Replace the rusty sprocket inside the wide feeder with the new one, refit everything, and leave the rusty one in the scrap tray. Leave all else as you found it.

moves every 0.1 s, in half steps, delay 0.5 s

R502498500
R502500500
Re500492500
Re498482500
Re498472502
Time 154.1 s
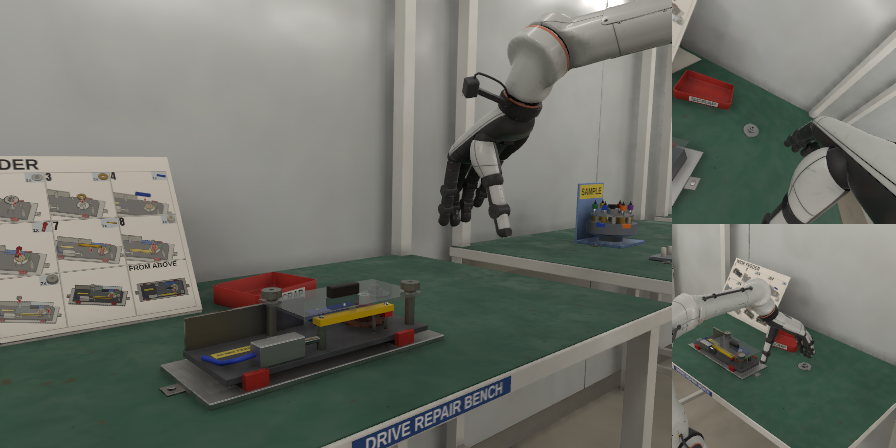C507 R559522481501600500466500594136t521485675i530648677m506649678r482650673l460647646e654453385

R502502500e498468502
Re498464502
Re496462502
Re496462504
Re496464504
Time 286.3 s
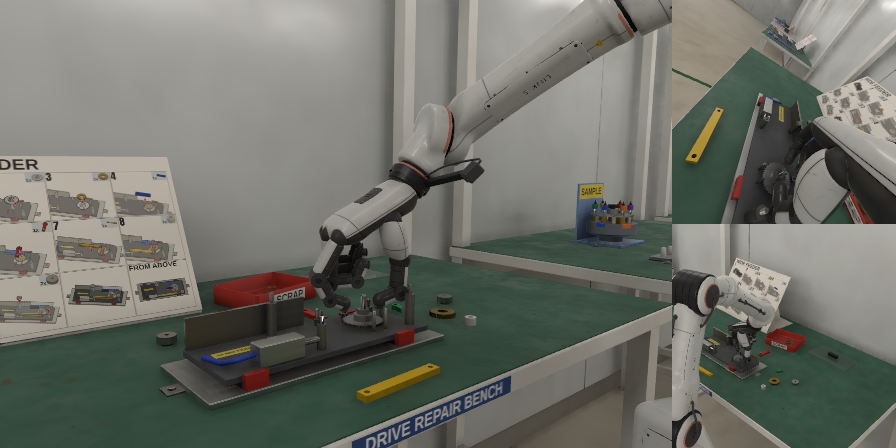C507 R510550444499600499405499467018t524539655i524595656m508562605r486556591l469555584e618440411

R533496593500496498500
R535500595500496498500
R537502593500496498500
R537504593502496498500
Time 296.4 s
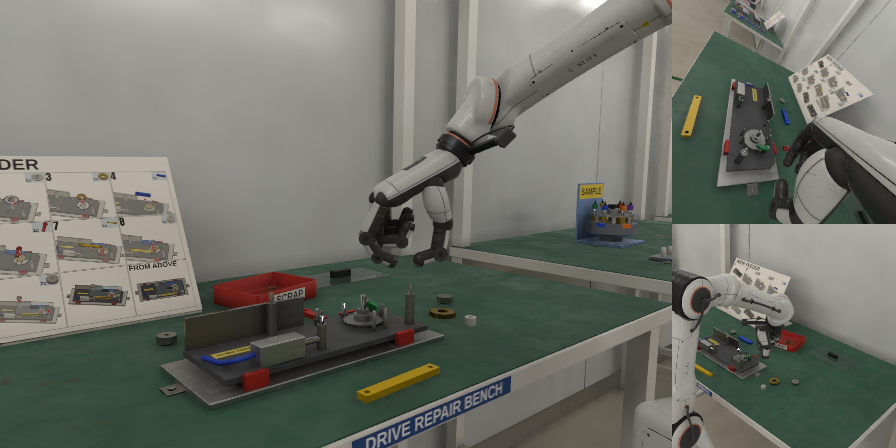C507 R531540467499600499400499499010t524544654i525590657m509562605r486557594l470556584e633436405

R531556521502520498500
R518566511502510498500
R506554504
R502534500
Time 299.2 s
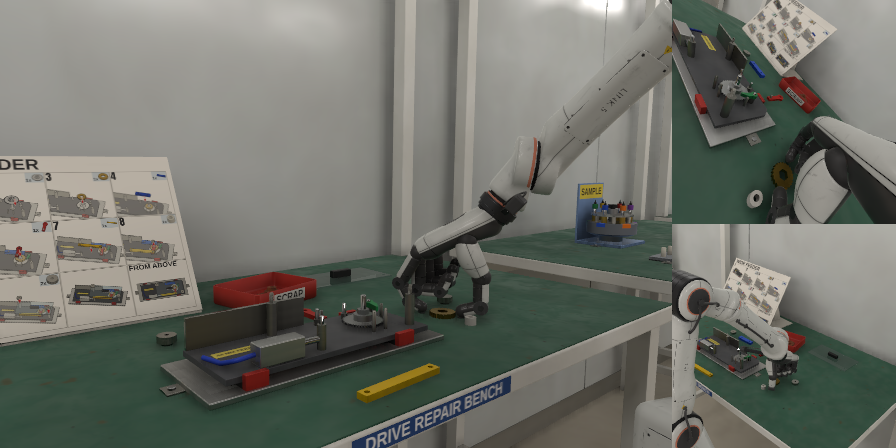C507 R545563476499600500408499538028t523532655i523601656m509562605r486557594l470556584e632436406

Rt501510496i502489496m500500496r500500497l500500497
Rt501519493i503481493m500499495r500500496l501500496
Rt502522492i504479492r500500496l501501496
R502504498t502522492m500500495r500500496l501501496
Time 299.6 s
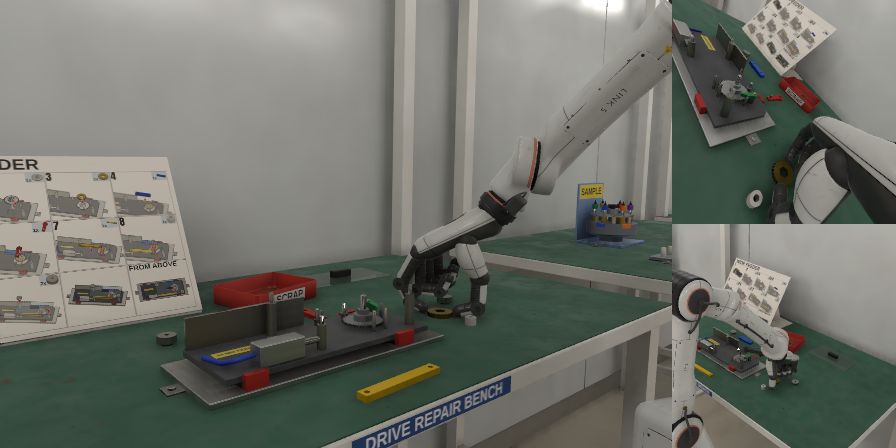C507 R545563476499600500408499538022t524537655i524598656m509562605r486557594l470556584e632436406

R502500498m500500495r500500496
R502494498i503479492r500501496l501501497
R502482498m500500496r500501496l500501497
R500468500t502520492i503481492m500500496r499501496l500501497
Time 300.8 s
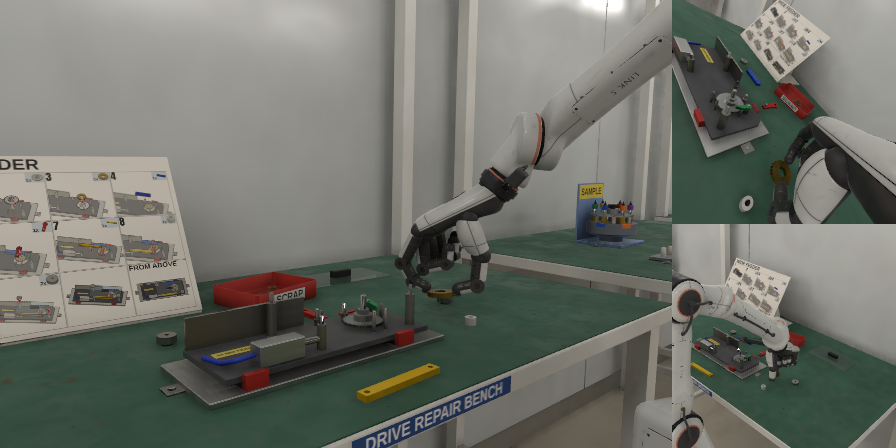C507 R545549476499600500407499537018t524539655i524595656m509562590r486558581l469559573e638435400

R438498442498464502500
R438498442498464502500
R438500442498464502500
R438500442496466502500
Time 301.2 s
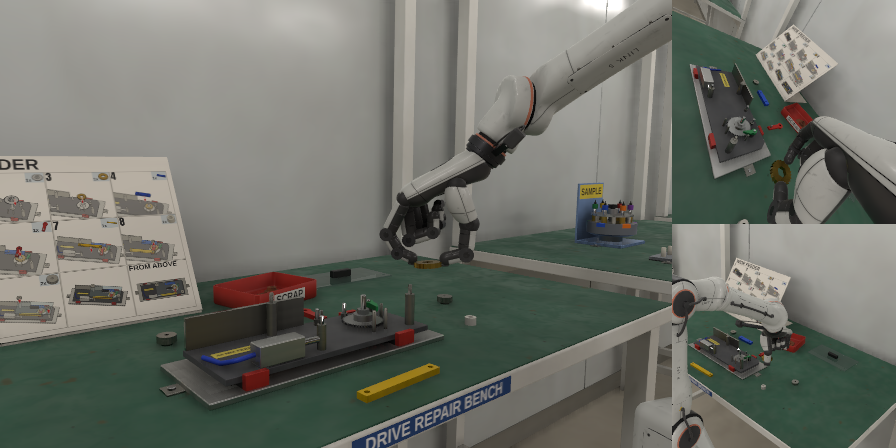C507 R535539467500600501402500520019t524540655i524595656m509564589r486560579l469559572e638435399

R442504446496468502500
R450510454498472502500
R471518471498482502500
R490520488
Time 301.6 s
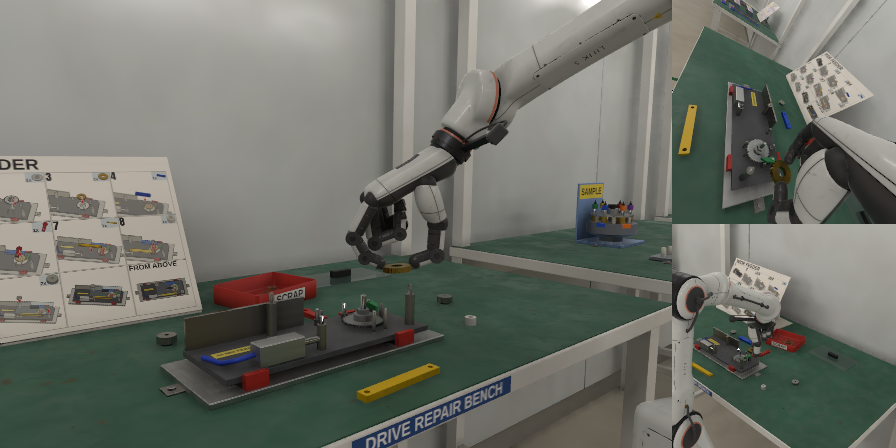C507 R521539454501600501400501492019t524540655i524595656m509564589r486560579l469559572e630436404

R500514498
hold
hold
R502496500500500502500
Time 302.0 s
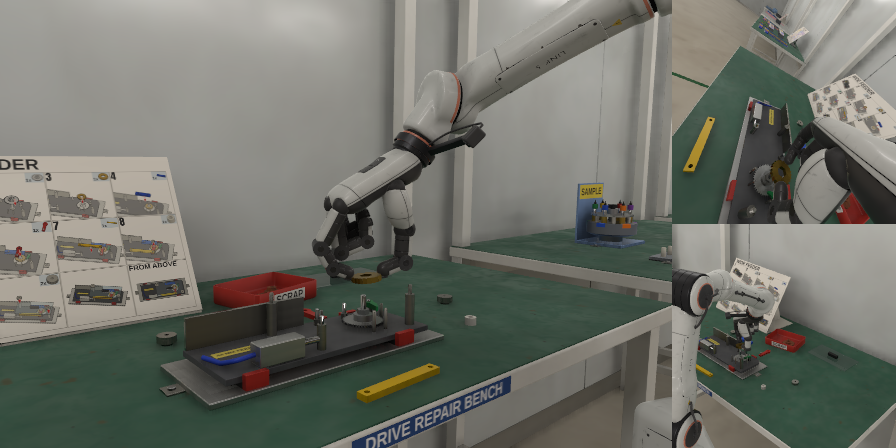C507 R510542445501600501404501472019t524540655i524595656m509564589r486560579l469559572e622438408

hold
R502498500
R502502502502502502500
R502506502504504502500
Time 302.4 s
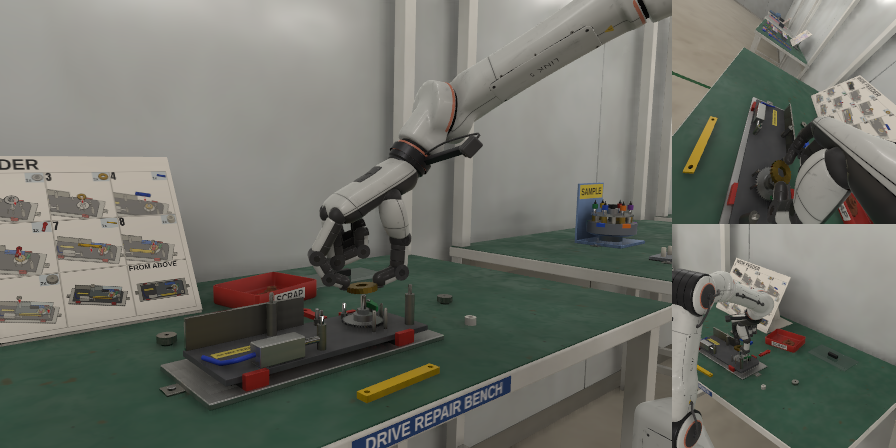C507 R510544444500600500404500472019t524540655i524595656m509564589r486560579l469559572e621439408

R504508502504504502500
R504512504504504504500
R504518504
R504522500
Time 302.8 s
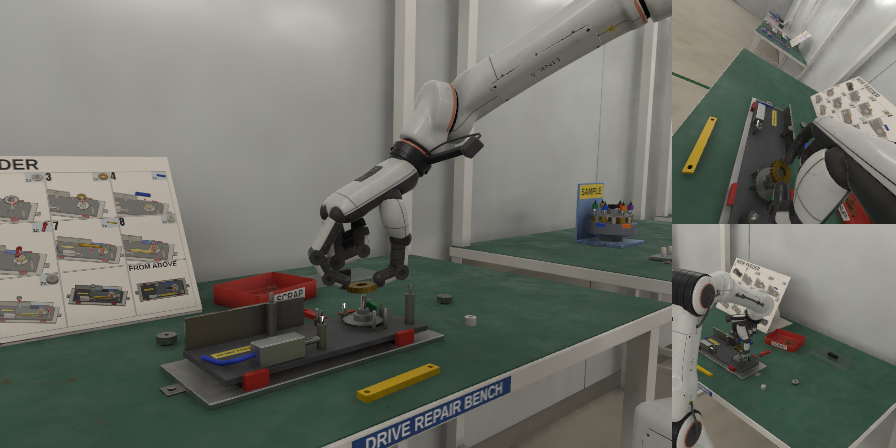C507 R510544445499600500404499473019t524540655i524595656m509564589r486560579l469559572e621438408

R504520498
R502512500
R500506500
R500502500
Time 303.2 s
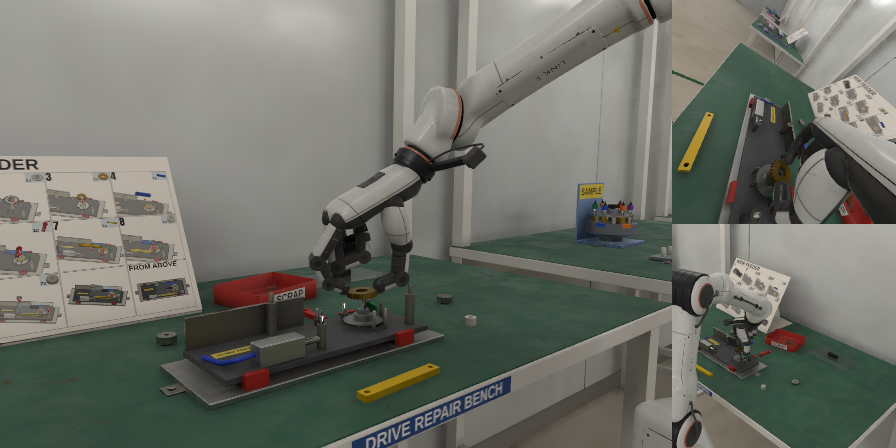C507 R510546446498600503403498475019t524540655i524595656m509564589r486560579l469559572e622438407

R500502500
R502504500
R502506500
R502508500
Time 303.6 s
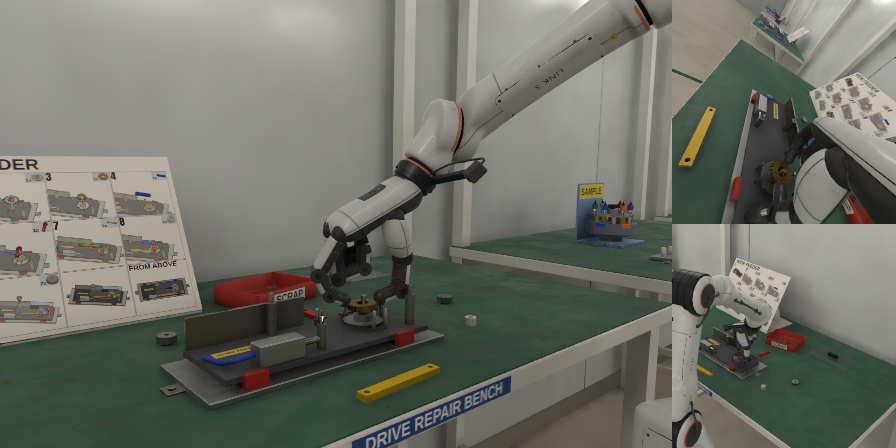C507 R510550445498600503403498475019t524540655i524595656m509564589r486560579l469559572e621439408

hold
hold
R504510500500502500500
R504512502500500500500
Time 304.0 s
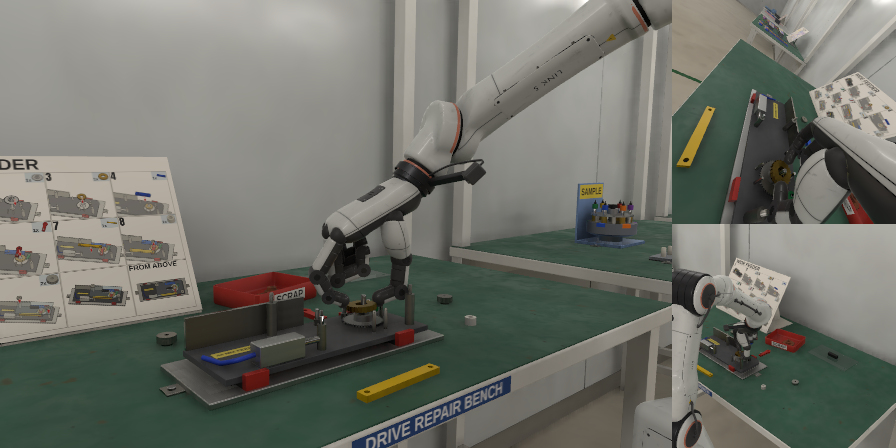C507 R510551446497600503403498475019t524540654i524595656m509564589r486560579l469559572e620439409

R504512500500492500500
R502512498500484500500
R502512496500486500500
R504512496
R506512498500502498500
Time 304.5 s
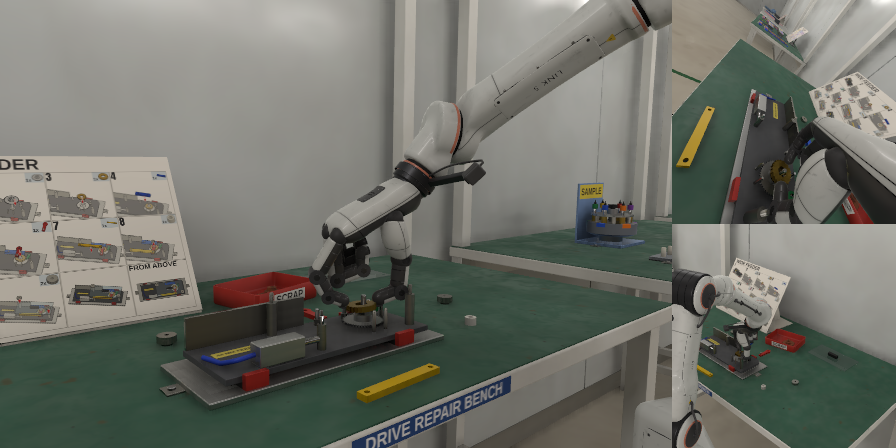C507 R510551446497600503403498476019t524540654i524595656m509564589r486560579l469559572e620439409

R508512498500510498500
R508512500500518500500t503523492
R508512502500520500500
R506512502502520500500
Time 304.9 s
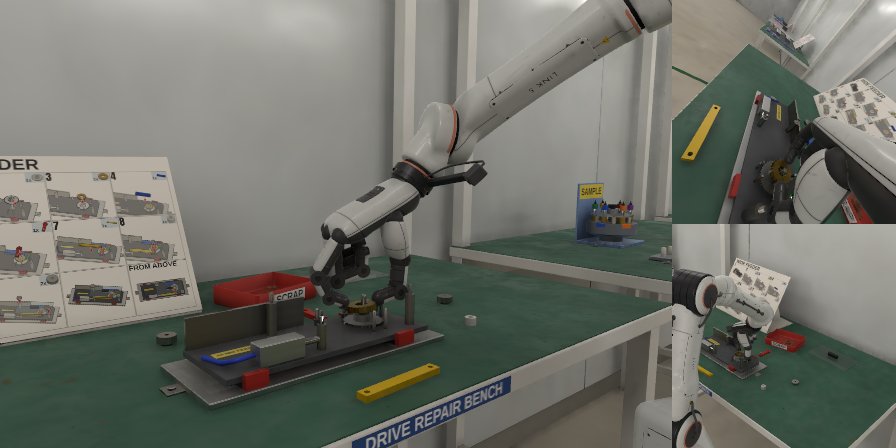C507 R510551446497600503405498468019t524540654i524595656m509564589r486560579l469559572e619439410

R502512500502516500500
R502512498500506500500
R502514496500496500500
R502514494500488500500
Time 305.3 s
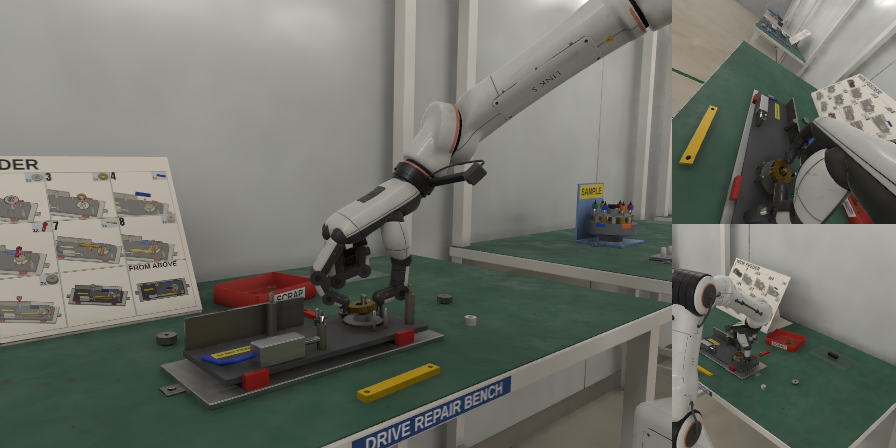C507 R510551446497600503403498475018t523540654i524596656m509564589r486560579l469559572e620439409

R504514494500484500500
R504514496500488500500
R502510500
hold
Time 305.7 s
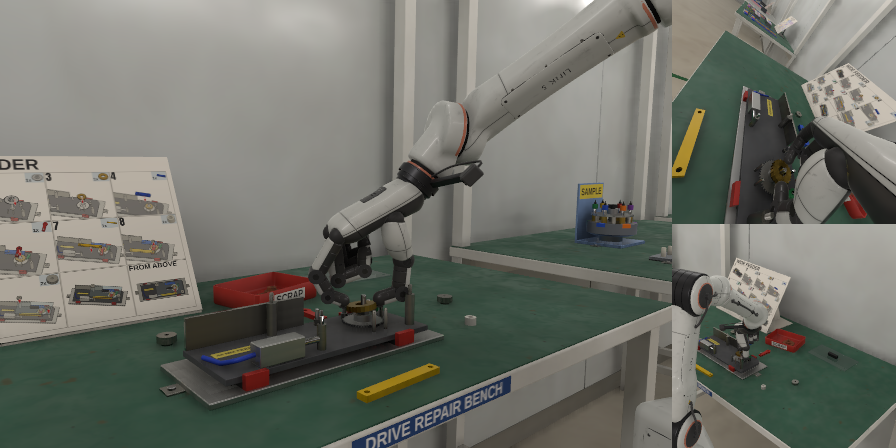C507 R510551446497600503401498485019t523540654i524595656m509564589r486560579l469559572e622438407

hold
R502502498
R502496498t504520494
R502490498
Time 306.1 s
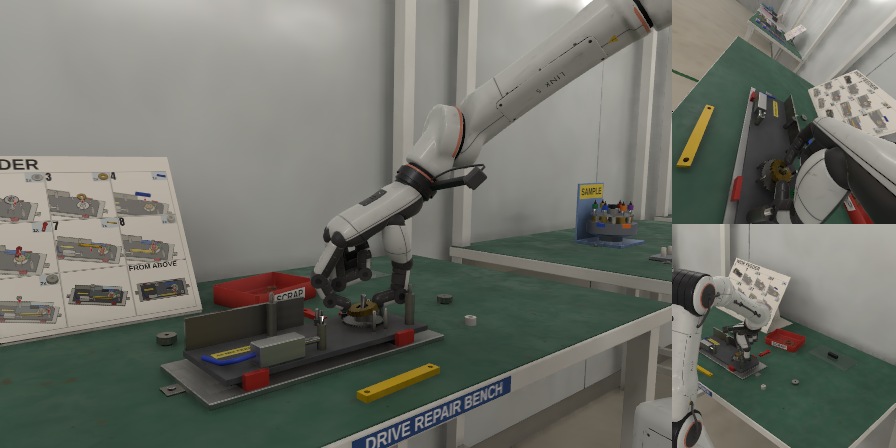C507 R510552446497600503403498476016t523542653i524594656m509564589r486560579l469559572e620439409

R502486498i505477487
hold
hold
hold
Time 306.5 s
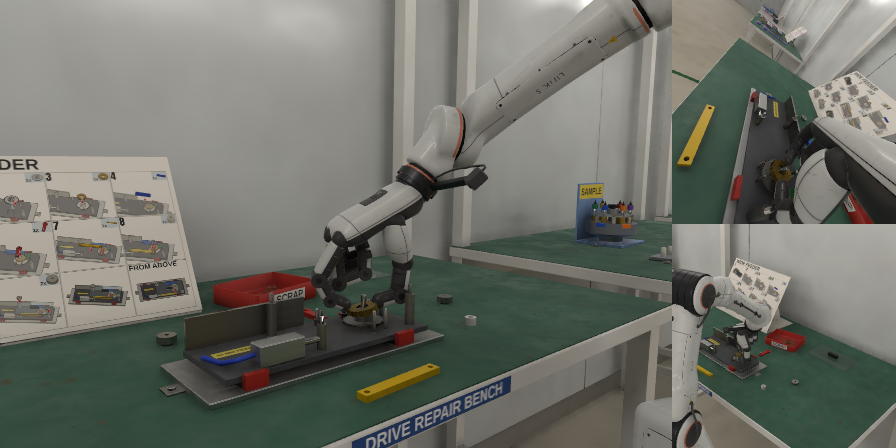C507 R510552446497600503403498476015t523543653i524595657m509564589r486560579l469559572e620439408

R502486500
R502472500
R504452502
R512444508500504498500
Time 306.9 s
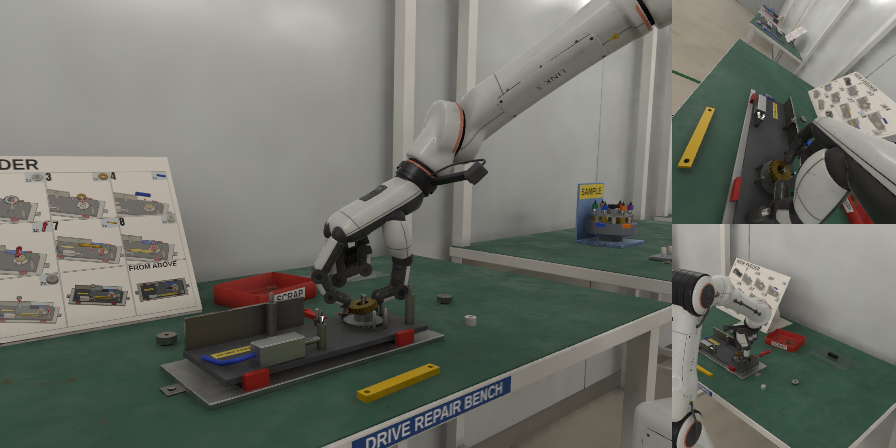C507 R510550445497600503403498476015t524543653i525595657m509564589r486560579l469559572e621438408

R533454529498516498500
R556474548498528498500
R568488558498534500500
R570496562498536498500
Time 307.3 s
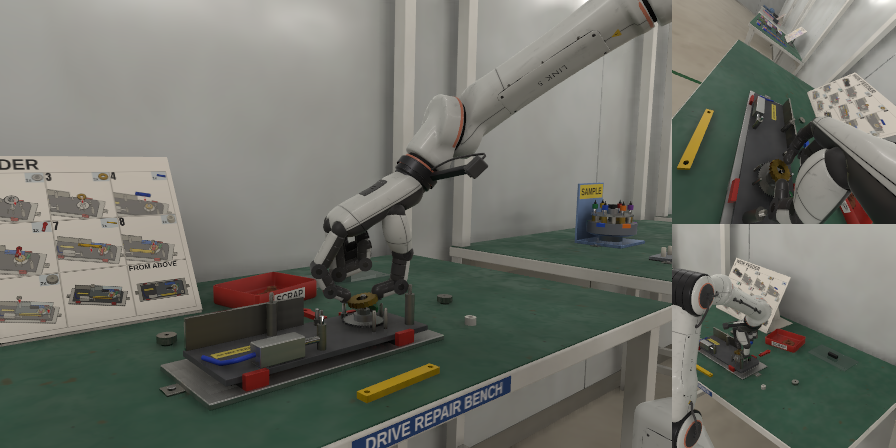C507 R510546445497600503403498476015t524543653i525595657m509564589r486560579l469559572e623438407

R570500562498536498500t504518494i504476486
R572502562498536498500
R572506560500534498500
R568514558500534496500
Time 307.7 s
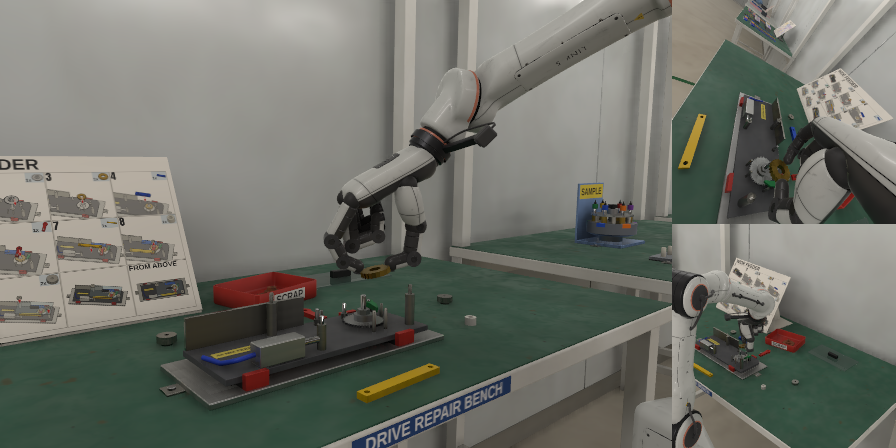C507 R517538451498600503401498488015t524543653i525595657m509564589r486560579l469559572e629436404

R556538548500528496500
R541564537500520496500
R523576519502510498500
R510572506502504498500
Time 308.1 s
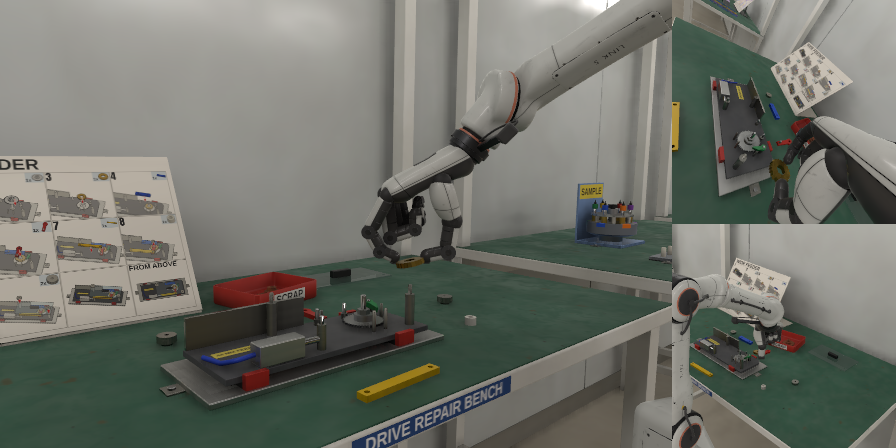C507 R534538467498600500402498519015t525543653i525595657m509564589r486560579l469559572e639435399

R504554500
R502534500
R502514500
hold
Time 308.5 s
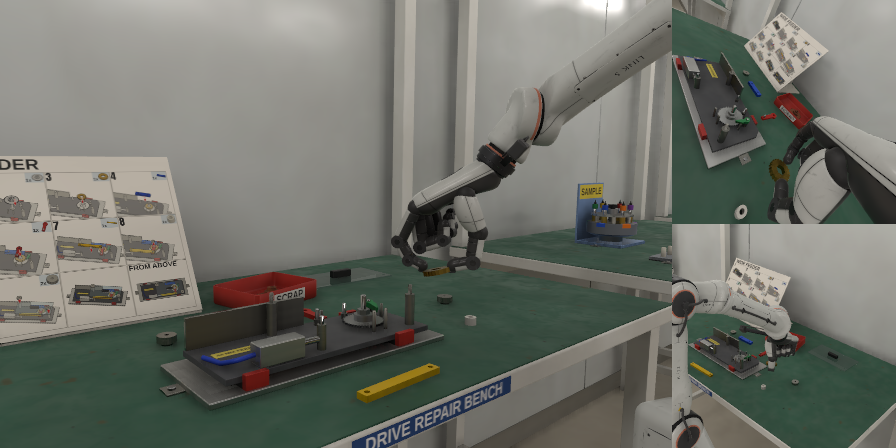C507 R544546475499600499407500536015t525543653i525595657m509564589r486560579l469559572e638435400

hold
hold
hold
R502508500t503518495i503475485
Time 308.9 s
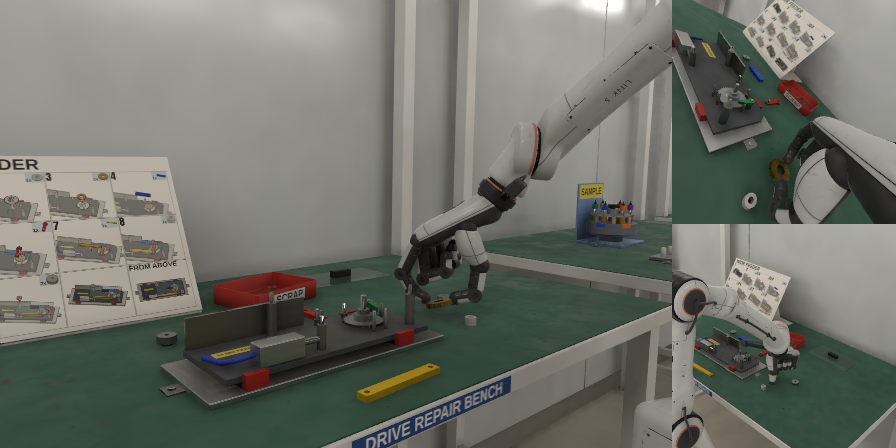C507 R546559476500600499407501538015t525543653i525595657m509564589r486560579l469559572e634436405

R502516500
R502518500
R502514498t503519494i505477486
hold
R504510498500500500500
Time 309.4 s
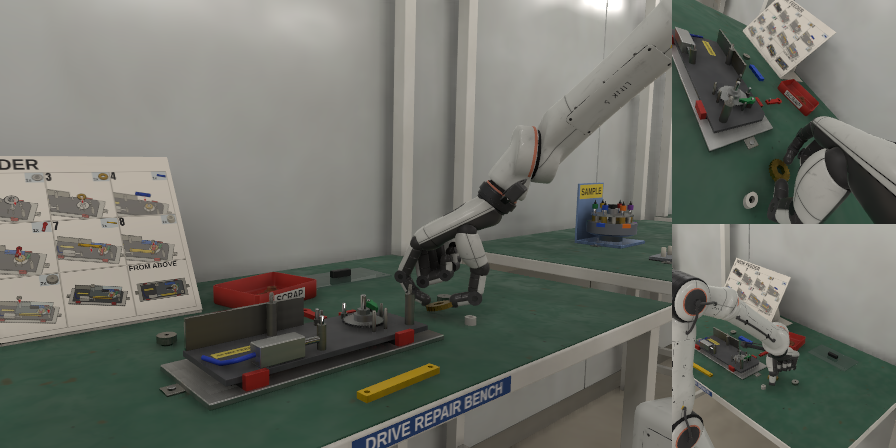C507 R546559476500600500407500538015t525543653i525595657m509564589r486560579l469559572e634436405

Rt503522492i504478489
hold
Rt502517493i503483492
Rt501506498i501494498
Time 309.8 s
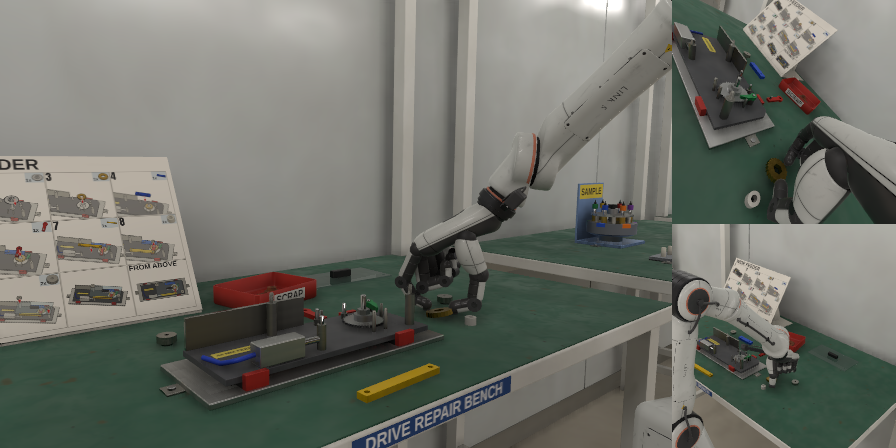C507 R545562476500600500407500538015t525542655i525592655m509564589r486560579l469559572e633436406

Rt500499500i500501500
Rt500499500
Rt499493501i499506501m500499502r500499502l500499502
Rt498487502i498510503m500499508r500500505l500499504
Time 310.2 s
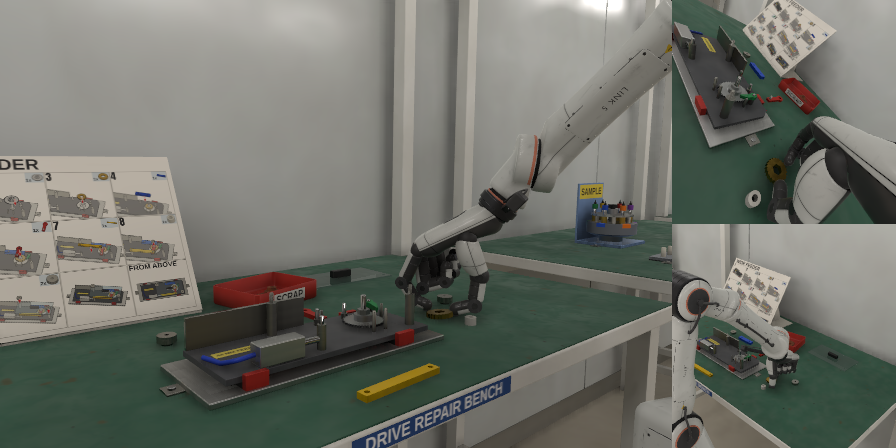C507 R545562476499600500407499538015t525541656i525592654m509564589r486560579l469559572e633436406

Rt498487502i499508502m500499508r500498505l500498504
Rt497488502m500500509r500498509l501497508
Rt498492500i500502501m500500508l501499505
Rm500499507r500499506l500500504
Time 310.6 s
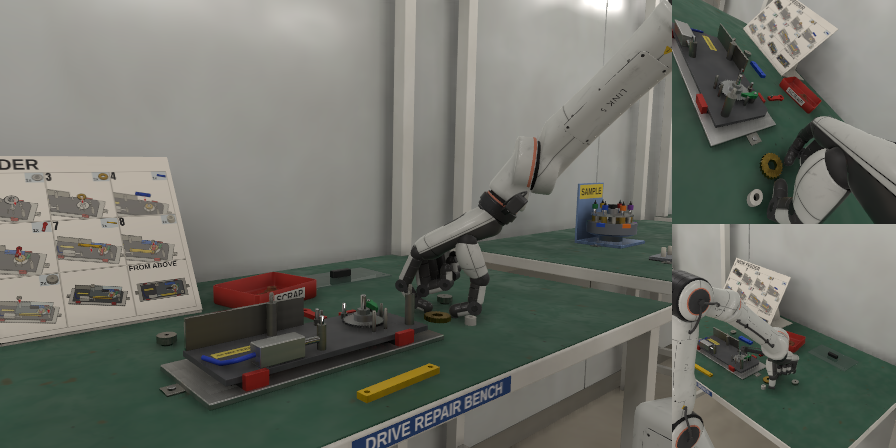C507 R546563476500600500407500538016t525541655i525593654m509564590r486560580l469559572e633436407

R502500498r500500503l501500502
R502492498t500499500r500500503l500500502
R502482498t500503500l501500502
R502468500t501505500l500500502
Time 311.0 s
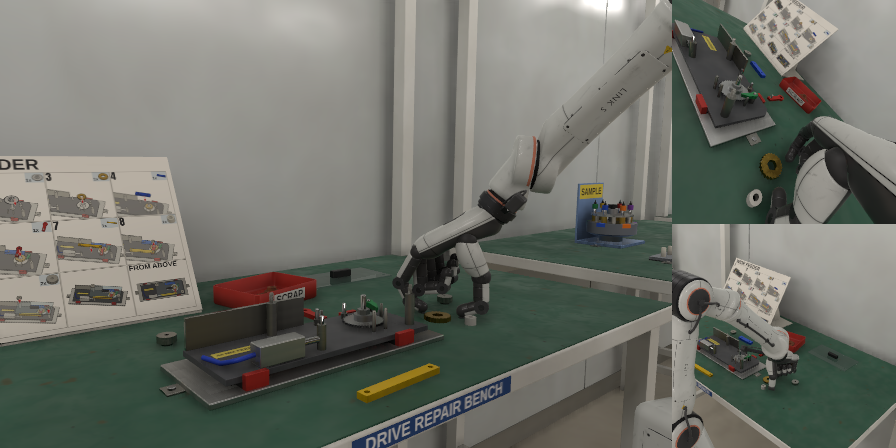C507 R546563476500600500407500538031t523529656i524601656m509562601r486558589l469556580e633436406

R502458500
R502446502500498500500l501499501
R500442504500494500500l501499501
R500476506500490500500t500501500
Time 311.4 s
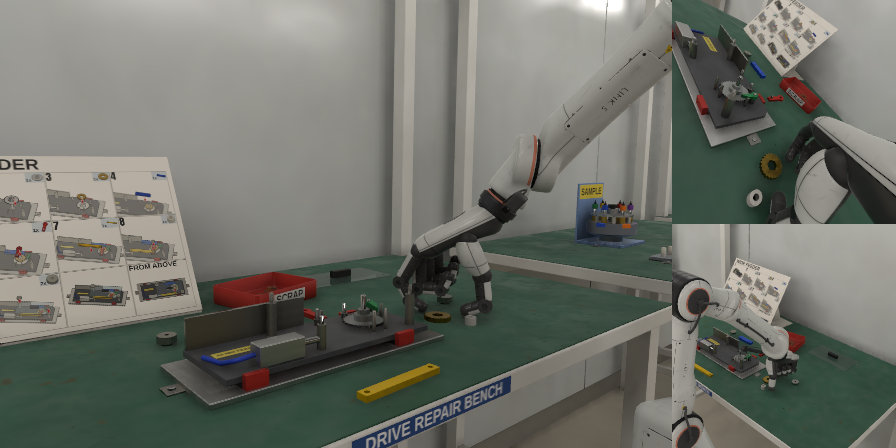C507 R546562476500600500407500538034t522526655i523601657m509561605r486557593l469556582e633436406

R502520508498490500500
R502534506498494500500
R502526502
R502512498
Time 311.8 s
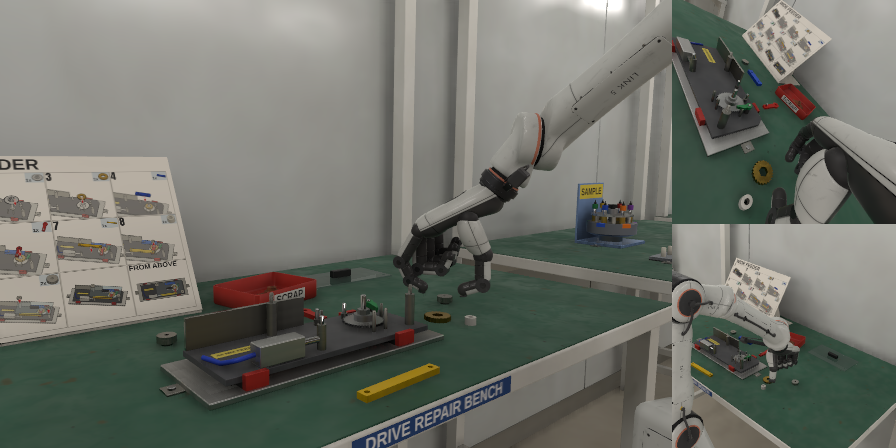C507 R545550477499600501407499536029t523531655i523601657m509561605r486557593l470556584e637435401

hold
hold
R502498498500504500500
R502498498500510500500
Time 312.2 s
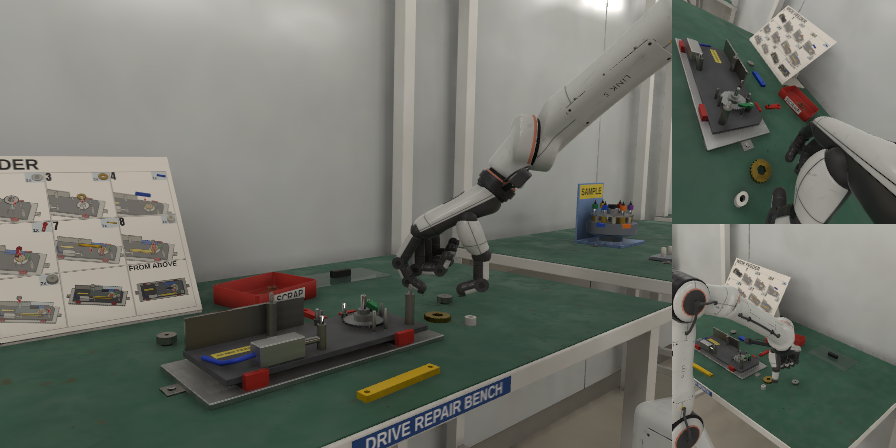C507 R546555478500600500405500531029t523532655i523601657m509561605r486557593l470555585e634436405

R502498494500518500500
R504500492500526500500
R504500492502528500500
R502498492502528498500
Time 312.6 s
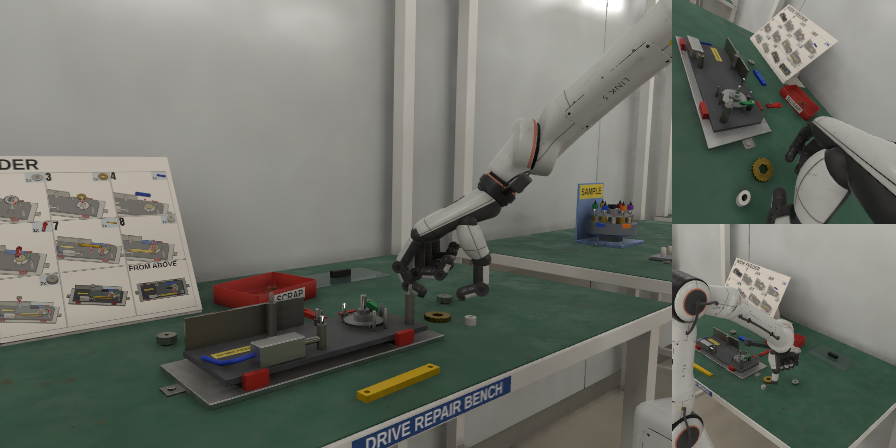C507 R546556477500600500405500532029t523532655i523601657m509561605r486557593l470555585e634436405

R502498490500526498500
R502498492500524500500
R504500494500522500500
R502498494502522500500
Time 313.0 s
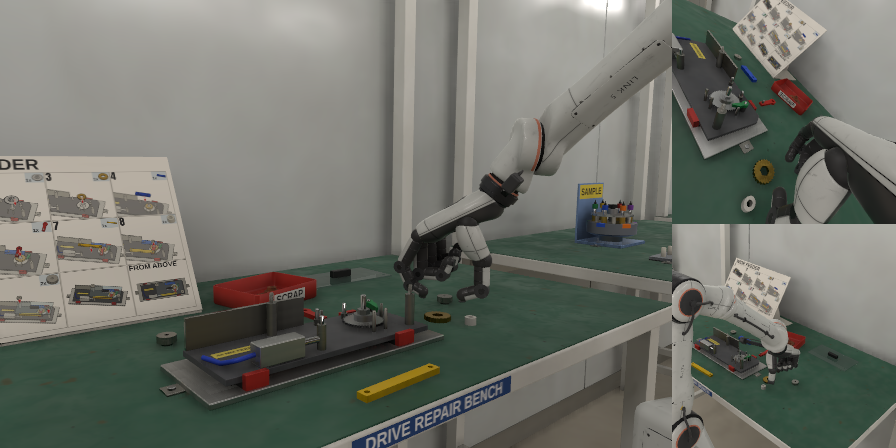C507 R546556476500600499411500546029t523532655i523601657m509561605r486557593l470555585e636435402

R502498494502522500500
R502498492500522500500
R504500492500524500500
R502498492500526498500
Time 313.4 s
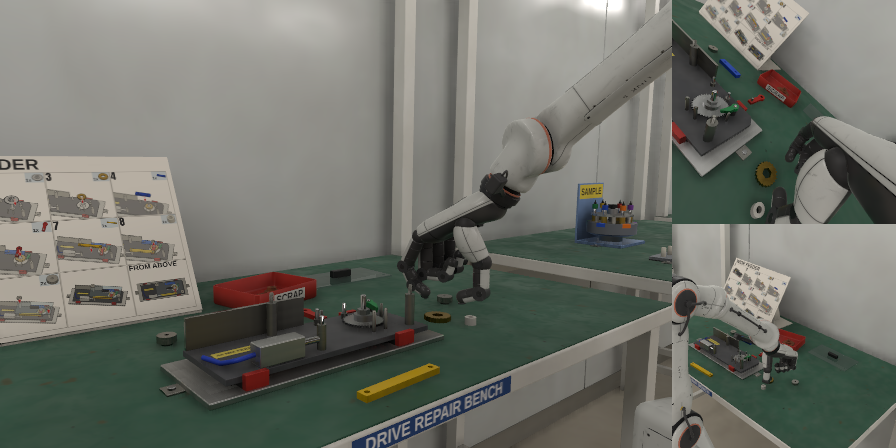C507 R546556475500600499422500563029t523532655i523601657m509561605r486557593l470555585e638435399

R502498492500530498500
R502498494500532500500
R504500492500530500500
R502498494502522500500
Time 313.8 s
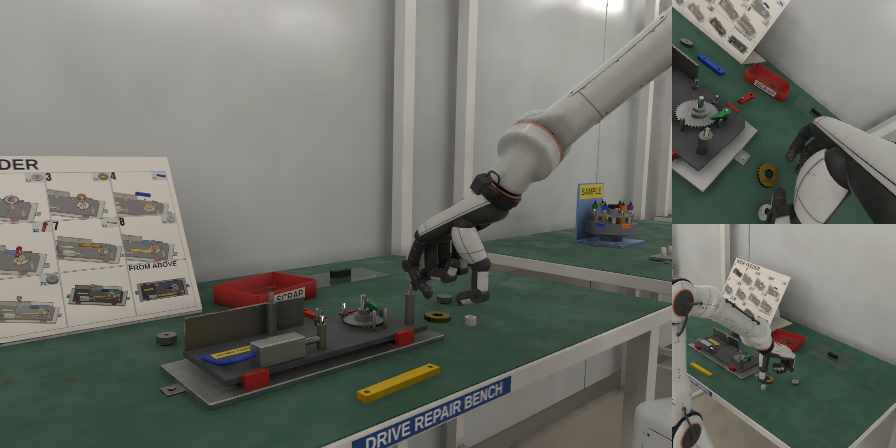C507 R546556473499600500436500577029t523532655i523601657m509561605r486557593l470555585e640435397

R502498496502514500500
R502500498
hold
hold
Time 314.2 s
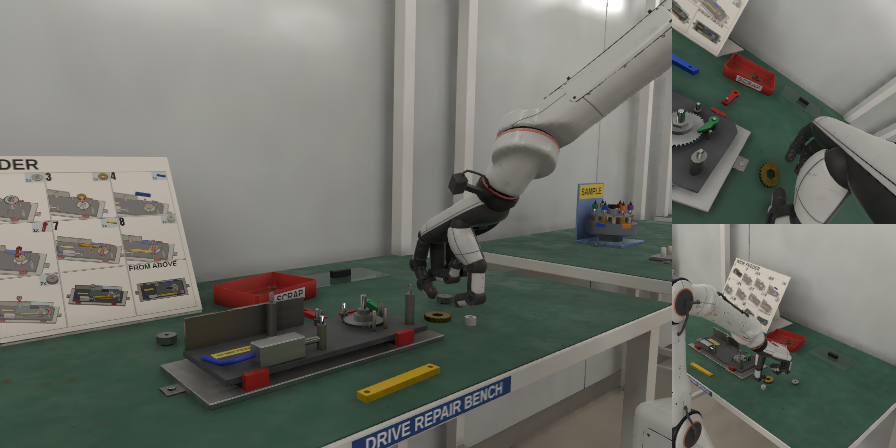C507 R546556471499600500455500589029t523532655i523601657m509561605r486557593l470555585e639435397

hold
R496508498
R488518498
R486528498
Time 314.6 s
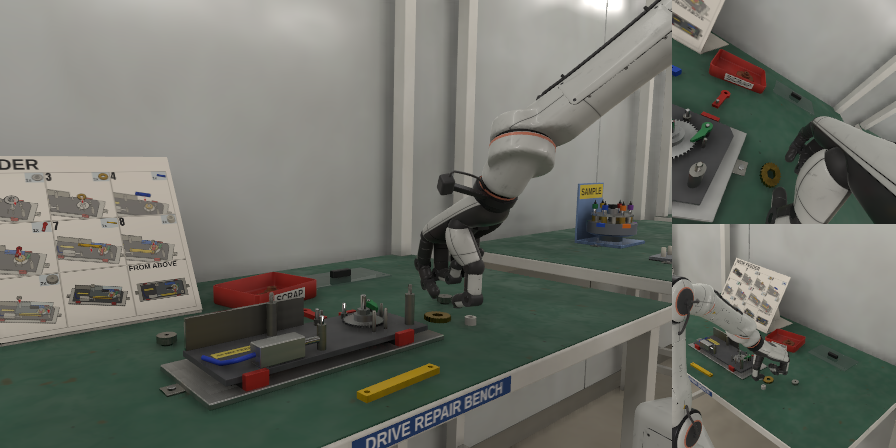C507 R546556471499600501461499592029t523532655i523601657m509561605r486557593l470555585e639435397

R490532498
R496526500500500500500
R500516500
hold
Ri499502501
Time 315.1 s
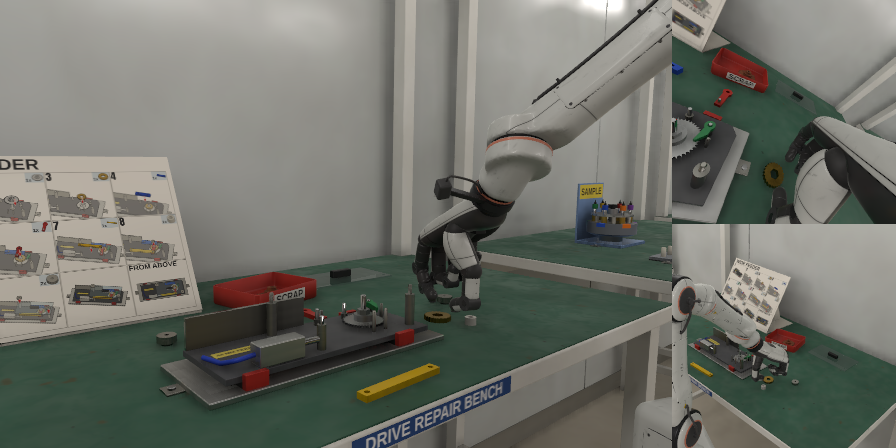C507 R544559470500600501461499592029t523532655i523601657m509561605r486557593l470555585e635435399

hold
hold
Rt501505500i500496501
Rt501507500
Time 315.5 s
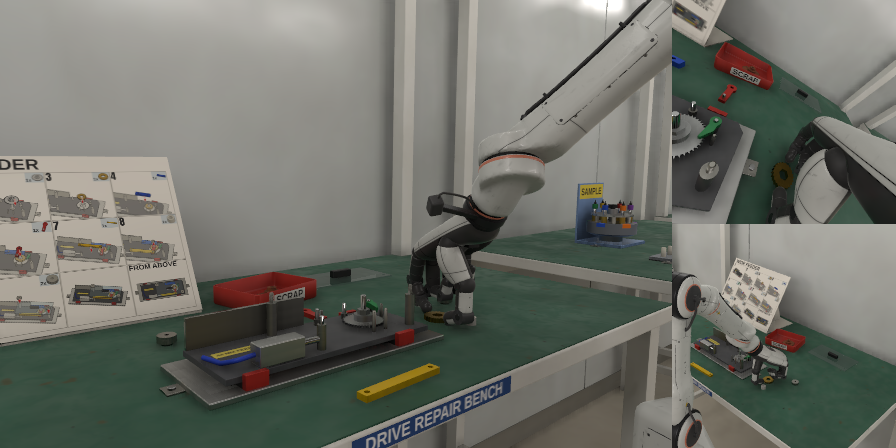C507 R543563470500600501461499592028t523532655i524600656m509561605r486557593l470555585e632435401

hold
Rt501504500i500496501
Rt501502499i501496499
R504508498t501511496i502488496m500500497r500500497l500501497
Rt502520492i504480492m500500495r500500496l501500496
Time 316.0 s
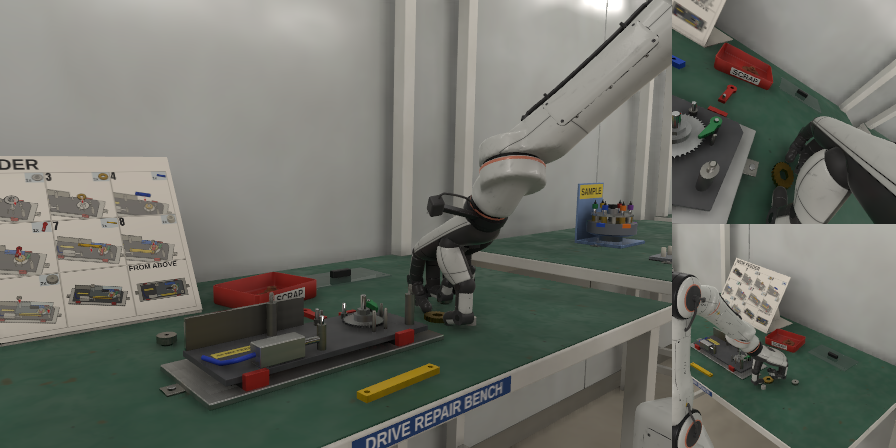C507 R543563470499600501461499592023t523535655i524598656m509561605r486557593l470555585e632436401

Rt502522492i503479492r500500496l501501496
R504502500t502523492i503479492m500500495r500500496l501501496
R504498500m500500496r500500496
R504488500m500500496r500500496l500501497
R504476500i504479491m500500496r500501496l500501497
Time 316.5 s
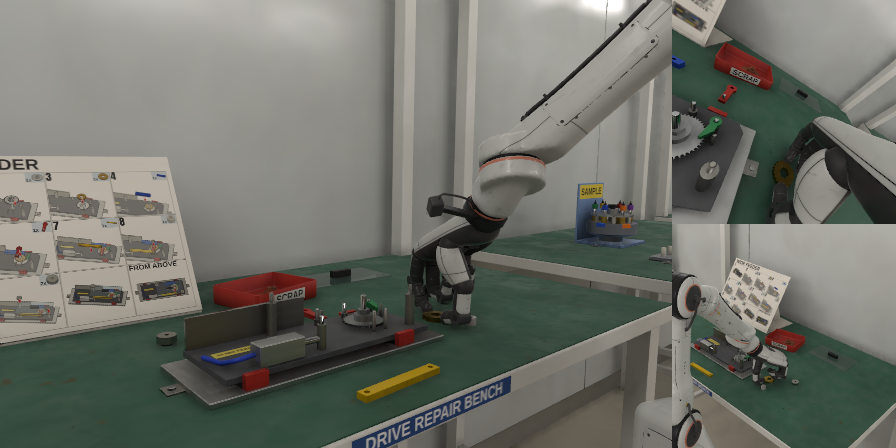C507 R543563470499600501461499592019t524538654i524596655m509562603r486557592l470556583e632436401

R502458500t503523490m500500496r499501496l500501497
R502444500m500500496r499501496l500501497
R500430498498498500500m500501496r499501497l500501497
R496420494498492500500
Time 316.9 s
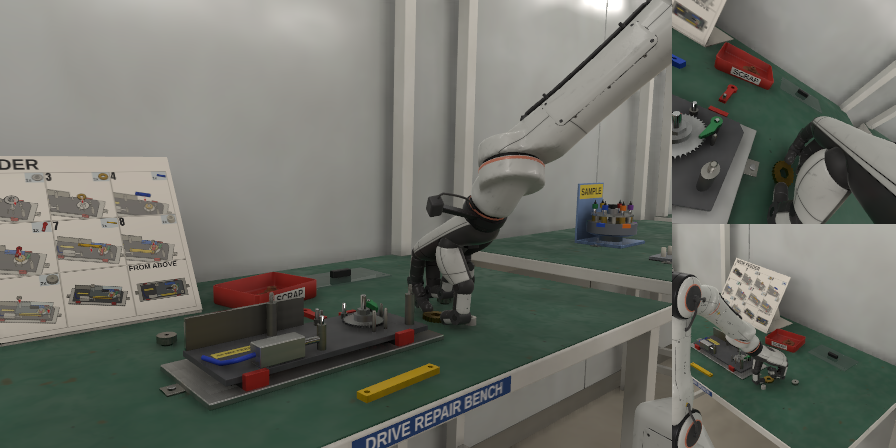C507 R543563470500600500461500592019t523538655i524595655m509562598r486557587l470557579e632436401

R488426490500484500500m500502498r500502498l500501498
R479450483500472500500
R473474477498464500500
R473490477498464500500
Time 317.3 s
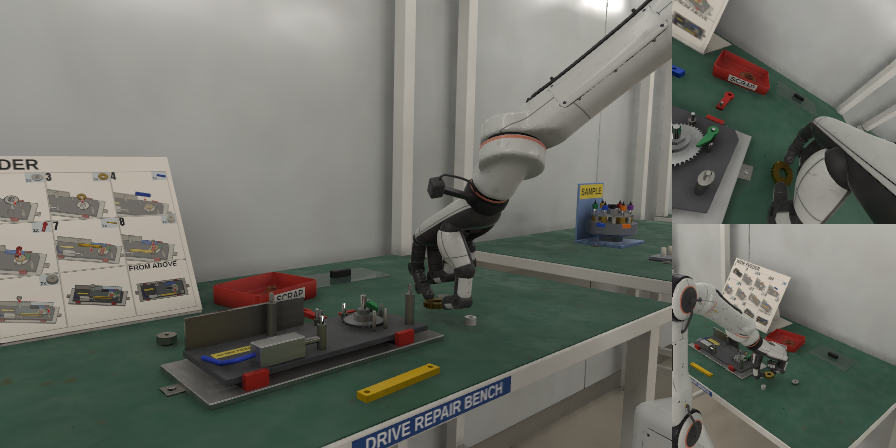C507 R543555470500600501461499592018t523539655i525595656m509562593r486558583l469558575e637435398

R473496479500464500500
R473498479498464502500
R471498477498464502500
R471498477498464502500
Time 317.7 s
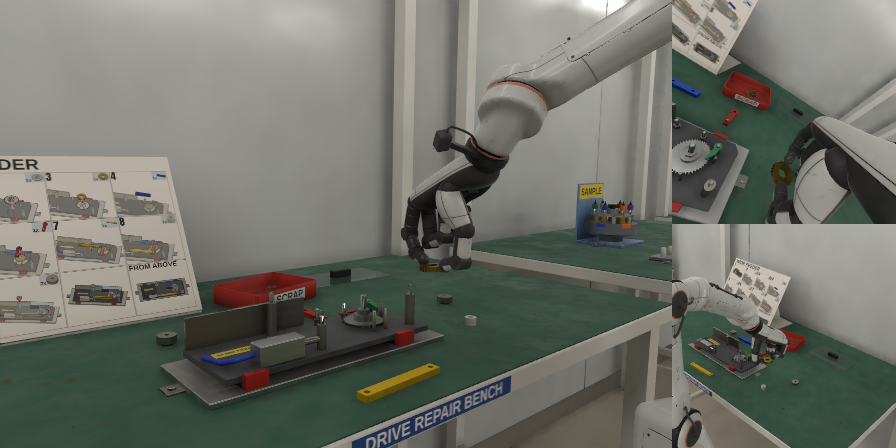C507 R540540468500600501449499586019t523539655i525595656m509564590r486560580l469560572e644435394

R473500477498464502500
R473498477498462502500
R473500477498464502500
R471498479498464504500
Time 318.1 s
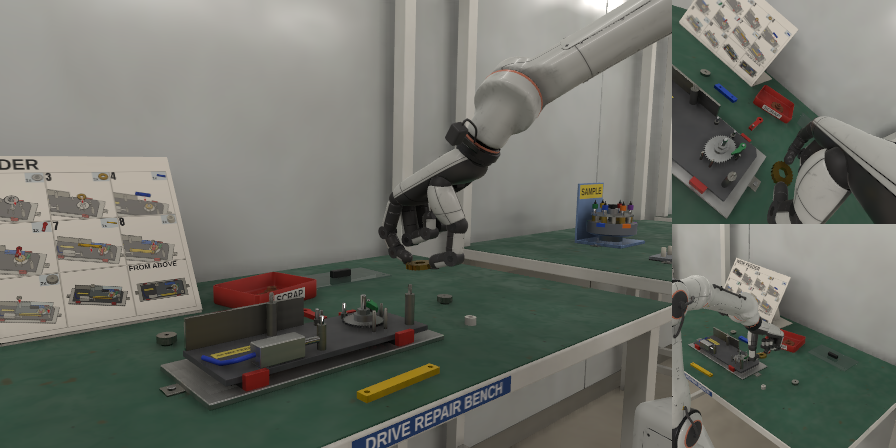C507 R533539462501600501425500567019t523539655i525595656m509564589r486560580l469560572e642435395

R473498479498464502500
R473498477498464502500
R473498477496464502500
R473498477496464502500
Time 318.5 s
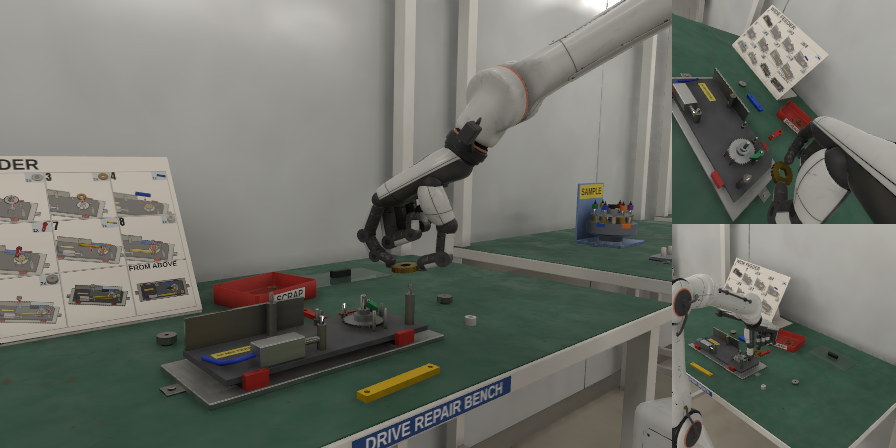C507 R527539457501600501410501543019t524539655i525595656m509564589r486560580l469560572e639435397

R473500477498464502500
R471500477498464502500
R473502479498466502500
R477506481498468502500
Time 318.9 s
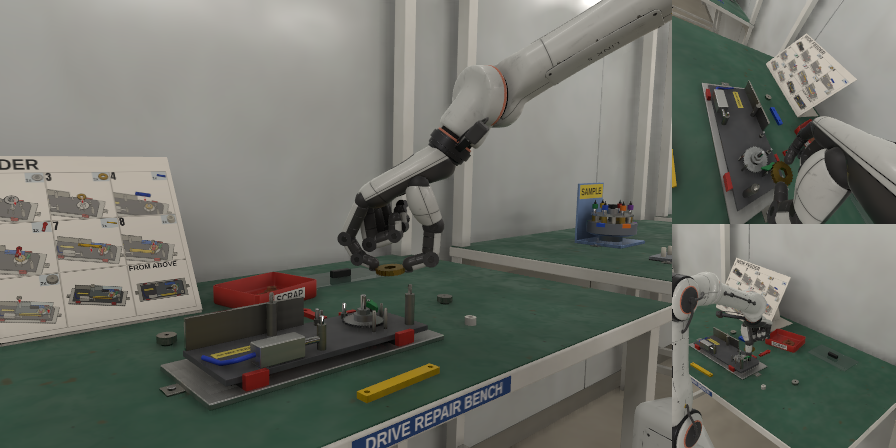C507 R520539452501600501401501516019t524539655i525595656m509564589r486560580l469560572e633435401

R483512485498476502500
R492522492498488500500
R500520496
R502508500
